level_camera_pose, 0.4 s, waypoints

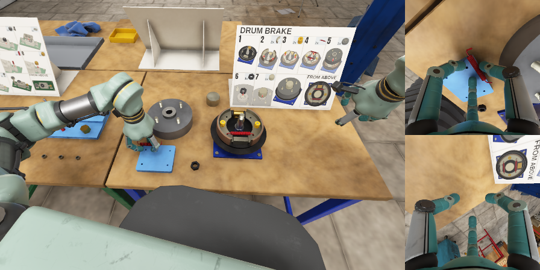R 434 399 368, 18 91 38, 79 -36 50, 56, tips 0 -36 146, 31 18 147, -31 18 147. L -192 535 344, 0 100 0, 5 0 100, 31, tips 0 23 147, 20 -11 147, -20 -12 147. Base. Head 13 54. Camera 564, 0 81 59, 100 0 0
R608600342518591538579464550056t500500500i500500500m500500500 L452634336500600500505500600031t500500500i500500500m500500500 B500500500 E500500

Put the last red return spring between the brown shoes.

R608600342518591538579464550055 L453634332500600500505500600030
